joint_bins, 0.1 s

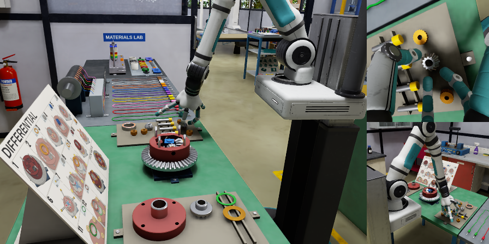R joints 3 27 135 -72 22 -48, 458 -115 48, 16 -37 -91, -36 84 -41, 42, tips 0 -29 147, 113 -36 129, 17 24 147, -17 23 147, -113 -37 129. Torso joints 693. Base. Camera 565 1079 513, -8 -92 -37, -100 8 2

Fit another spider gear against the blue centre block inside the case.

128 132 127 121 127 136 67 128 128 128 128 128 128 128 128 128 128 128 128 128 128 128 128 128 128 128
